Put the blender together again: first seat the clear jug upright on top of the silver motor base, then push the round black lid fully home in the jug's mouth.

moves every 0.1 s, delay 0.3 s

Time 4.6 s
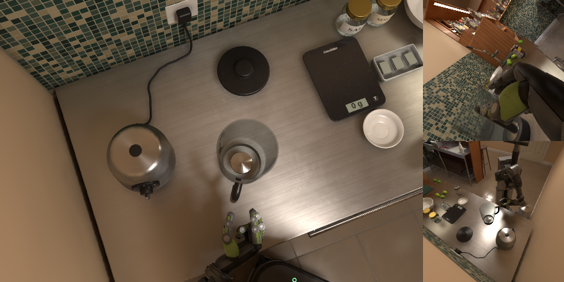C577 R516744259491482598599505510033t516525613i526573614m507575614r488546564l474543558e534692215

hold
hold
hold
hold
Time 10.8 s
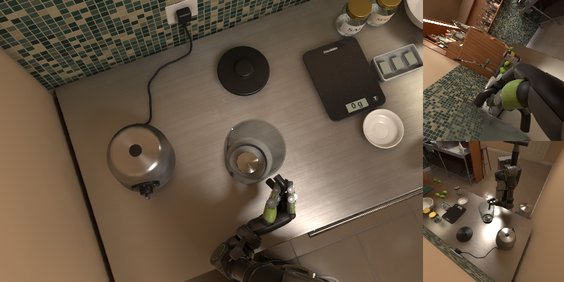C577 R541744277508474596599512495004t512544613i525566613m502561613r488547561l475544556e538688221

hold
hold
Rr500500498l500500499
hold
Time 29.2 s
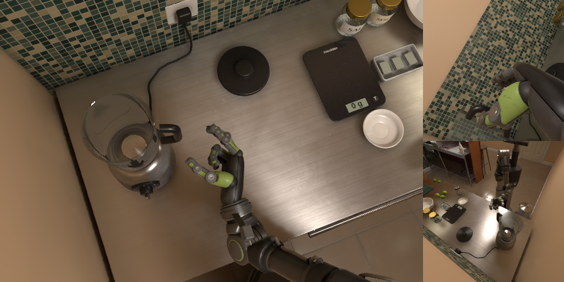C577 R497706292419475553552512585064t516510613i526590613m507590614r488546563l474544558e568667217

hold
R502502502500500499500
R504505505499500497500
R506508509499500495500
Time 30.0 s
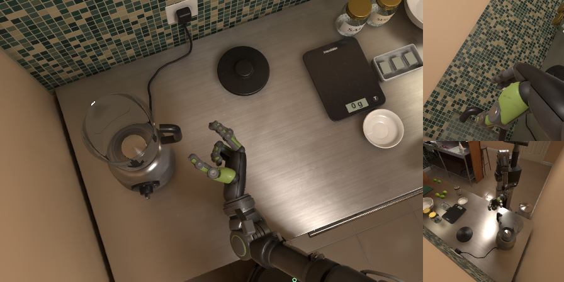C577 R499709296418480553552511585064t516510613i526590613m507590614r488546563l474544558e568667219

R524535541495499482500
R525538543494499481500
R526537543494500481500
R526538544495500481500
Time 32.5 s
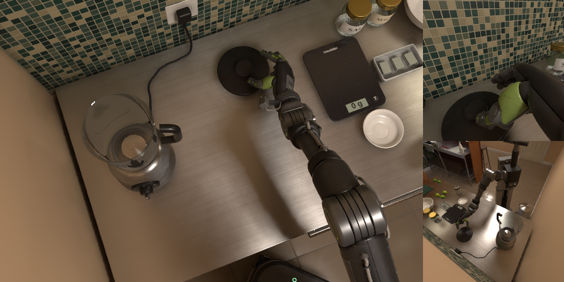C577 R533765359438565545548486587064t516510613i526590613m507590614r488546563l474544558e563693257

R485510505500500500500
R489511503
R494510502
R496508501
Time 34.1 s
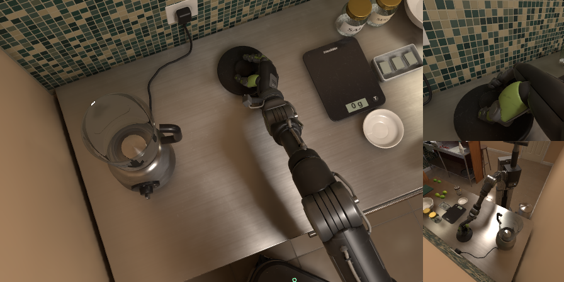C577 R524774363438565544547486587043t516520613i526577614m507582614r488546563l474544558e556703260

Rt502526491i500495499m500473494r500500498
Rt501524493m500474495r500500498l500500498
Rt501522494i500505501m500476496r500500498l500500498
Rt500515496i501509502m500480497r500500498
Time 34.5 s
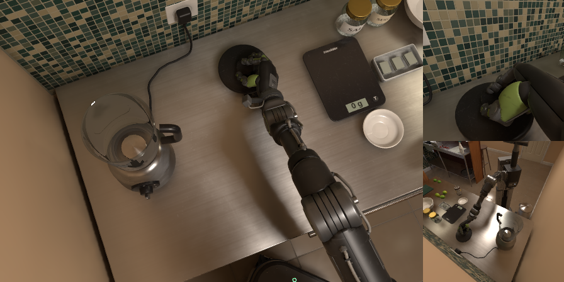C577 R524774363438565544547486587030t517526612i524558612m506585614r488546560l475544555e556703260

Rt500511498i501511502m501483498r500500498l500500498
R500494499t499509498i501510501m501484498r500500498
R499485498t499506499i500508501m500487498r500500498
R497474496t500505499i500506500m500489498r500501499l500501499
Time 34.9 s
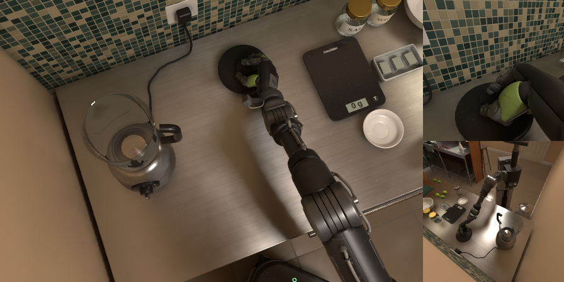C577 R524774363438565544547486587035t517523613i525565613m507584615r488546558l475544553e556703260

R494466492t500507499m499489498l500501500
R492464491t501512498i500501500m500488498
R492467491t502520496i500498500m499486498r500501500
R495477493t503526493i500496499m500483496
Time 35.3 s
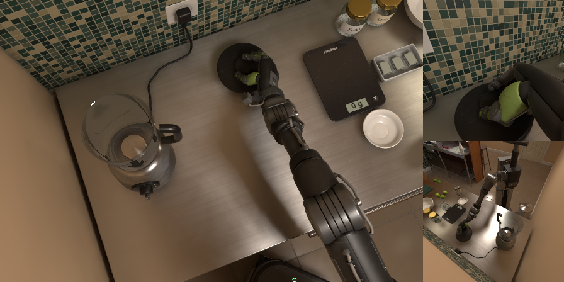C577 R523766362438565544547486587040t516520614i525571614m507581615r488546556l475545552e556698257

R497488496t503528491i500495499m499481495r500501499l500500499
Rt503528491i500495499m500478495
Rt503532488i500494499m499474493
Rt504534486i499493499m500471492
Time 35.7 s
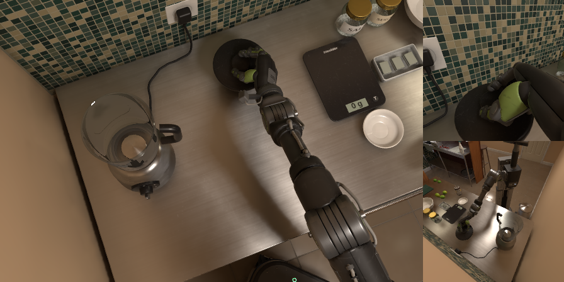C577 R521756359438565544547486587036t516523613i525566613m507583615r488547556l474545552e555692252

Rt503532487i499496499m500472492l500501500
Rt502528490i499500500m500475494
Rt501522493i500504500m499478495e507499504
Rt500514497i501510502m499481497r500500499e512498506
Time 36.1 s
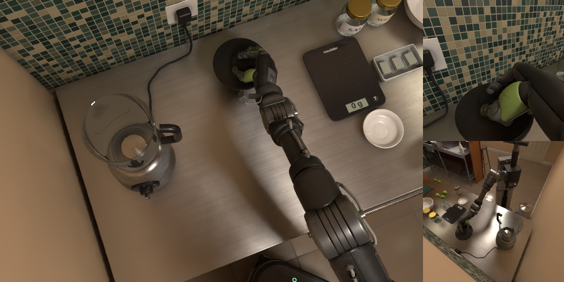C577 R521756359438565544547486587031t517525613i524560612m507584615r488548556l474545551e555692252

Rt500509498i501512502m500484497e515497507
Rt500506499i501511502m501486498e515498507
Rt500506499i501508501m501487498e516498508
Rt500511498i501503500m500485497e518499509
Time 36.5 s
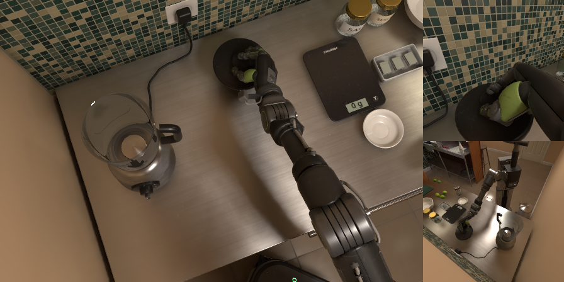C577 R521756359438565544547486587035t516523613i524566613m506584615r488548555l474546551e559692254

Rt502521495i500496500m500482496r500500501l500499501e520500510
Rt503533489i499489499m499478494e523502511
Rt504539485i499487498m499475493e525503511
Rt504539484i499489497m499473492e526505512
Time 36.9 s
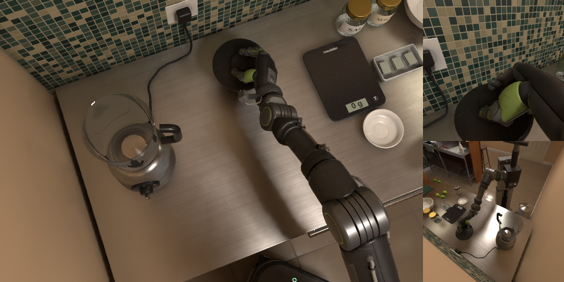C577 R521756359438565544547486587040t516521614i525571614m507581615r488548555l474546551e565691257

Rt503532488i500496499m500474493l500501499e528508512
Rt502523493i500503501m500475495r500500499e529512513
Rt501518495i501508502m500478496e530515513
Rt500514496i501508501m500480496e529518512
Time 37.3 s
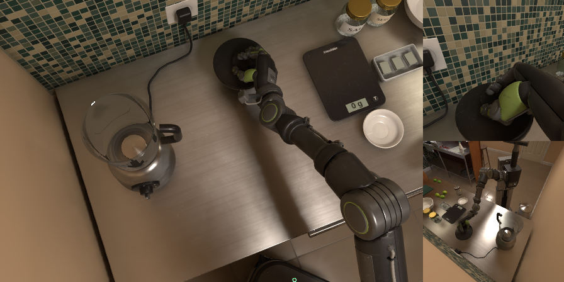C577 R521756359438565544547486587029t517526613i524557611m506585615r488548556l474545552e575693261

Rt500510498i501507501m501482497e529521511
R500498498500499500500t499508499i500506501m501484498e527525511
Rt500515496i500501500m500479496r500500501e524526510
R500499499t502527491i499494499m499477494l500499501e521529509
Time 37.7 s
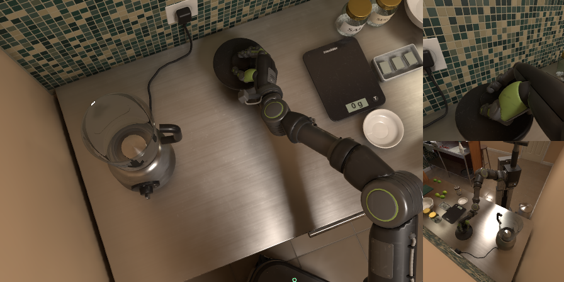C577 R521756359438565544547486587036t516523613i525566613m506584615r488548555l474546551e587699266

Rt503528492m499479495e517530508
R500499499m499478494e515531506
Rt502526492i500499500m500479495r500500499e511527504
R500495497t502524493i500501500m500480495l500501499
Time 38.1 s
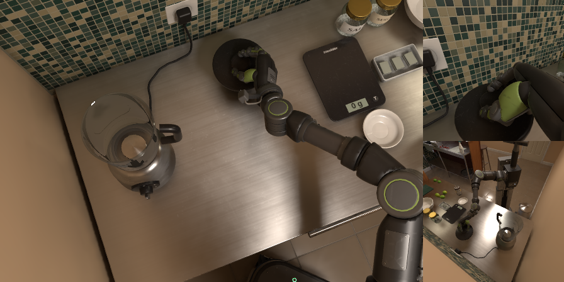C577 R520756359438565543547487587035t516522614i524564613m506582615r488548556l474545551e596710269

R499489494t502521494i500502500
R496479490501499500500t501518495i500503500m500481496
R495471486t501520495i500502501m500479496e508506499
R493460482500498500500t502525492i500498500m500477494e509509499
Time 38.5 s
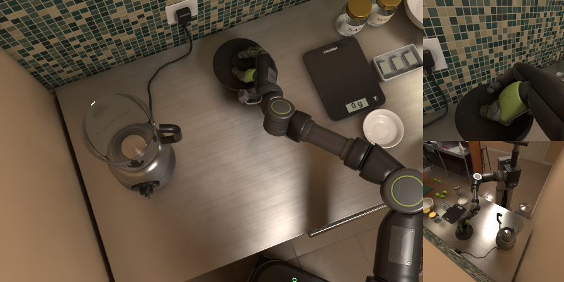C577 R520754358438565543547486587035t516523614i524564613m506583615r488548555l474546551e599717270

R492451478500498500500t503531489i500494499m500474493e506508500
R491444476500497500500t502529490i500495499e502501500
R490443475500497499500t502526492i500499500m499477495e498494500
R489442475t501521495i500504501m499479496e494489500
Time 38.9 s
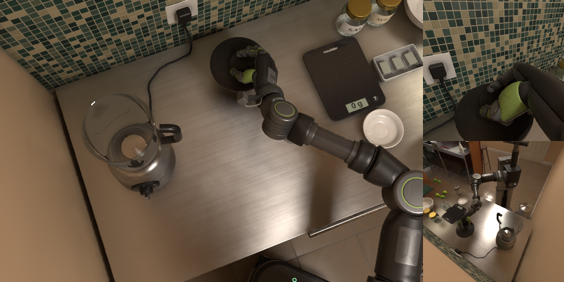C577 R517737351437565542545486588033t516524613i524562612m507583615r488548555l474546551e603720270

R489443475501498499500t501517496i500506501m499481496e493484499
R489444475501497500500t500512498i501506501m500484497
R490442474500497500500t500509498i501506500m500485497
R490445472500497500500t500507499i501506501m500487498e487477497
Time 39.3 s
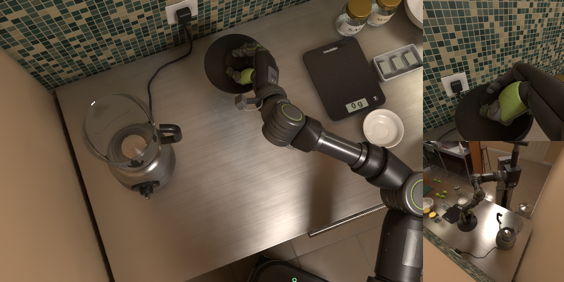C577 R514718343437566541542485589035t516523614i524565613m506583615r488548555l474546551e601716270

R488446468500497499500i500505500r500500501l500499501
R485454462500498499500t501512498i500503500m500487498
R482458456501498500500t501516497i500501500m500486497
R480467451501497500500
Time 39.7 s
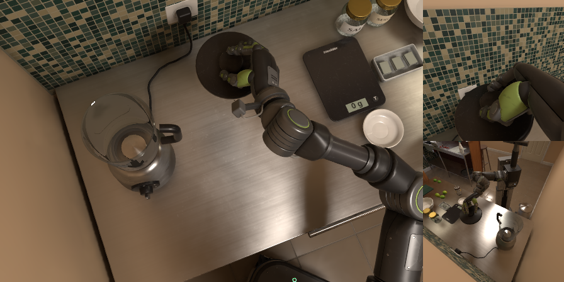C577 R510696332435566538538485591039t516520614i525569614m506581615r488548555l474546551e596707268

R477472450r500500499
R471479453500497499500t501515497l501501499
R464484459
R456491470500498500500
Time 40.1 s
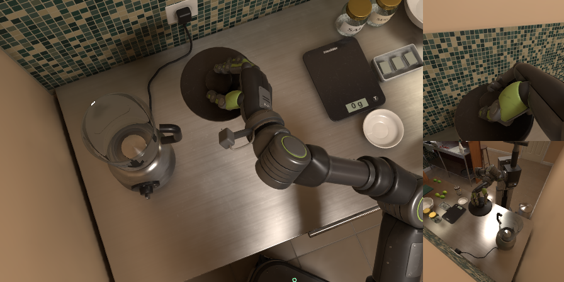C577 R502682314434566536535484592038t516520614i525568613m506581615r488548556l474545552e591696264

R453496481500498500500
R451500490t501516496
R451501494500498500500
R453503495t501517496i500501500
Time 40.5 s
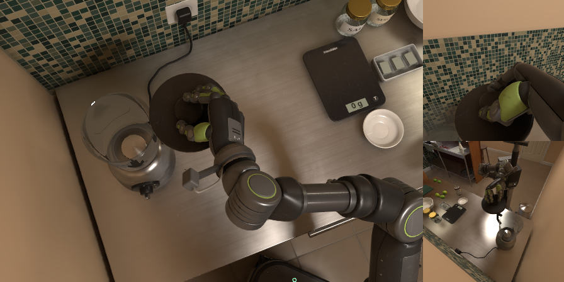C577 R486678302434567535533484593038t516520614i525568613m506581615r488548555l474546551e578688258

R458503495t502520495i500499500m500483496
R464504496t502524494i500497500m500481496
R470505497t502523494
R476505498i500499500m500482496
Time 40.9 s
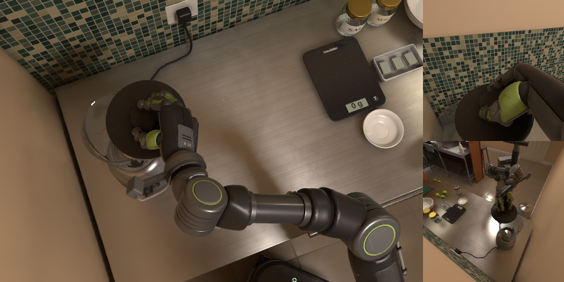C577 R465680299434567533531485594037t516521614i525567613m506581615r488548555l474546551e561686250

R482504498t501520495i500501500m500482496
R490502498
R497500498t501518496i500502500m500483496
Rt501515497i500504501m500485497
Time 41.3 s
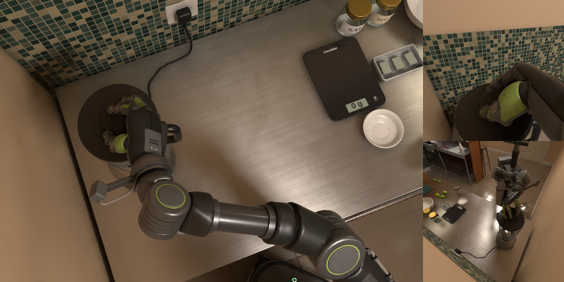C577 R456682299434567533531485594036t516522613i525566613m506582615r488548555l474546551e549689244

Rt501513498i501506501m500486497
Rt500511498i501506500
Rt501515497i500502500m500485497
Rt501522495i500497500m500482496
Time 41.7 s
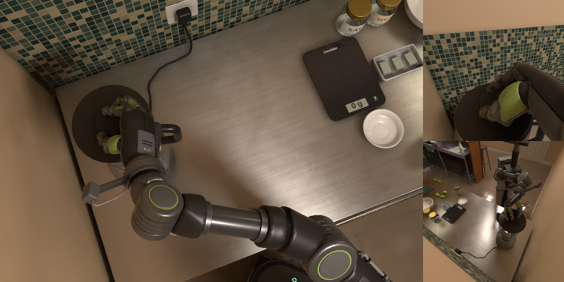C577 R455683299433567533531484594037t516521614i525567613m506582615r488548555l474546551e548690243

R503501497500500502500
R506503497499500503500t501520495m500484496
R506505497499500503500t501518496i500502500m500484497
R504506498t501517496
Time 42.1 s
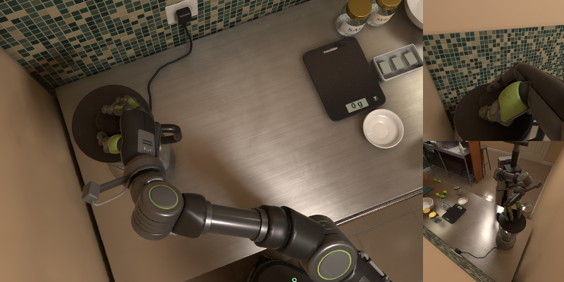C577 R455683299433566533531485594036t516521614i525566613m506581615r488548555l474546551e549690244

R501508498t501518496i500501500m500483496
R500507498t502524493i500497500m500480495
R500507499t503531490i499494499m500476494
R501506498i499494499
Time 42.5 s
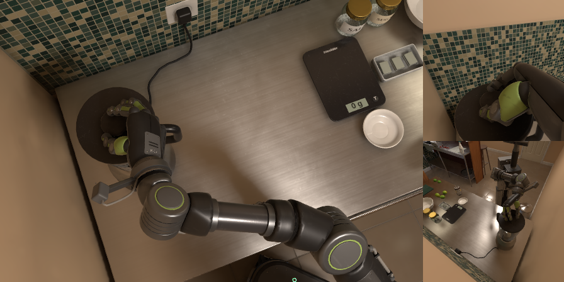C577 R457686299431565533532486594037t516521614i525568613m506582615r488548555l474546551e553689247

R501504498t502527492i499498500m500478495
Rt501522494i500502500m499480495
Rt500516496i501505501m499483496
Rt499512498i501507501m499485497
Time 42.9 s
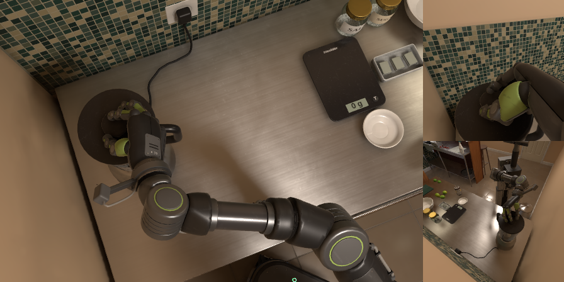C577 R457688299431565533532486594033t517523614i524562613m507583615r488548555l474546551e554690248

Rt499508498i501508501m500486497
Rt499507499i501507501m500487498r499500501l500500501
R500502499t500510498i500503500m500485497
R500503499t500517496i500499500m499483497l500499501
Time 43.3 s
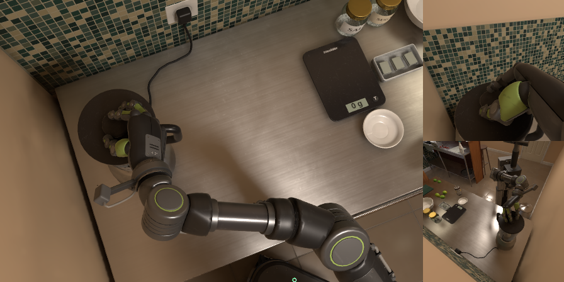C577 R457688299431565533532486594037t517522614i525568614m507583615r488548555l474546551e554690248

R499504499t501526492i499493499m499479495
R499504499t503537486i499487498m498473493
R499504499t503537485i499488498m498472492
Rt502534487i499494499m499473493r500500499
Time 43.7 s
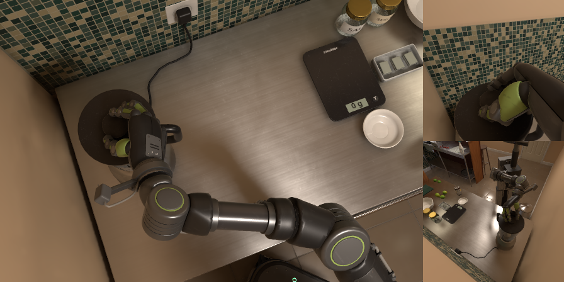C577 R457688299431565533532486594037t517522614i525569614m507582615r487548556l474545551e554690249

Rt501527491i500501500m500475494l500501499
Rt500519495i501507502m500479496
Rt499512497m499485497
Rt500505499i500502500m499494499l500499500
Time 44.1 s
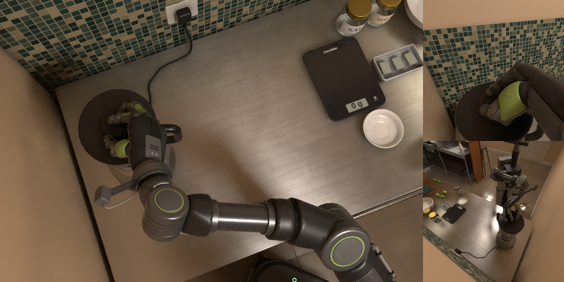C577 R457688298431565533532486594031t517524613i524559612m507584615r487548555l474545551e554690249

R499502500t500501500i499497499m500501500l500499501
Rt500500499i499498500
R499500499t500499500i500502501m500502501
Rt500499500i500505501m500502500
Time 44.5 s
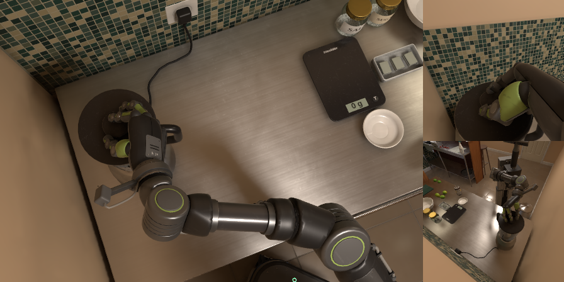C577 R457689299431565533532486594033t518522614i524559612m507584615r488548555l474545551e554690249

R500498499t499496500i500508502m500504500r500500501l500500501
R502492498t499491500i501519502m500509499r500498503l500500503
R504485496t499488500i501529501m500512499r500499505l500499504
R513483489t499492500m500508499r500500503l500499505
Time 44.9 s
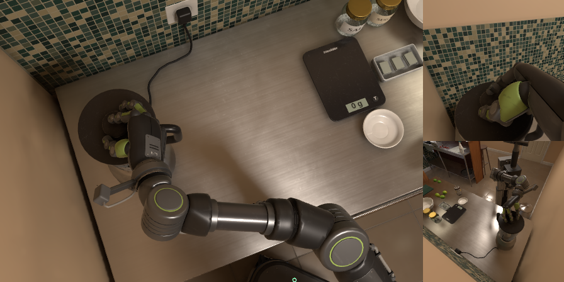C577 R457688299431565533532486594037t518520613i524560612m507587615r488548555l474545551e553690248

R524484481i501514499m499502500r500500502
R533487476m499497500r500500502
R536488475m500496500l500500501
R536490474m500495500r500500502l500500501
